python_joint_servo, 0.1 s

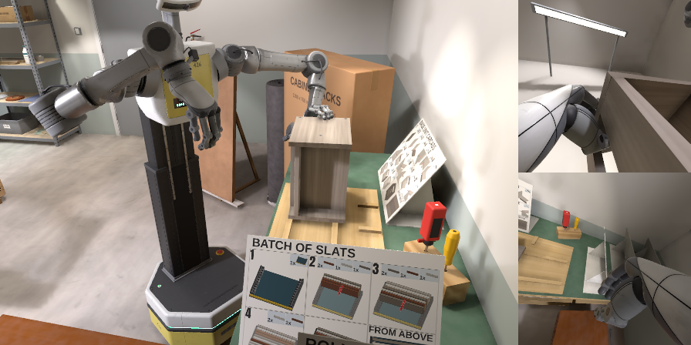R joints 67 65 -35 108 78 -95 43, 653 -290 1186, -17 0 -98, 97 17 -17, 24, tips 15 30 134, 24 70 136, 7 71 135, -12 72 131. L joints 49 77 -104 110 -86 -98 151, 538 320 1047, 98 -19 0, 0 0 -100, 18, tips 16 -33 134, 25 -67 135, 6 -66 136, -11 -66 132. Torso joints 862. Base. Camera 1364 -731 1509, -67 58 -45, 67 75 -3
right.servo_j([1.175, 1.135, -0.618, 1.889, 1.365, -1.659, 0.755])
right.gripper.move(0.024)
right.move_thumb(0.015, 0.030, 0.134)
right.move_index(0.024, 0.070, 0.136)
right.move_middle(0.007, 0.071, 0.135)
right.move_ring(-0.012, 0.072, 0.131)
left.servo_j([0.849, 1.339, -1.815, 1.914, -1.493, -1.717, 2.635])
left.gripper.move(0.018)
left.move_thumb(0.016, -0.033, 0.134)
left.move_index(0.025, -0.067, 0.135)
left.move_middle(0.006, -0.066, 0.136)
left.move_ring(-0.011, -0.066, 0.132)
torso.move(0.862)
base.move(0.000, 0.000, 0.000)

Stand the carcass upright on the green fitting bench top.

right.servo_j([1.176, 1.134, -0.619, 1.888, 1.365, -1.659, 0.755])
right.move_thumb(0.016, 0.030, 0.134)
right.move_middle(0.007, 0.070, 0.135)
right.move_ring(-0.012, 0.071, 0.131)
left.servo_j([0.849, 1.338, -1.815, 1.912, -1.492, -1.716, 2.636])
left.gripper.move(0.013)
left.move_thumb(0.016, -0.036, 0.134)
left.move_index(0.025, -0.063, 0.135)
left.move_middle(0.006, -0.067, 0.135)
left.move_ring(-0.011, -0.065, 0.131)
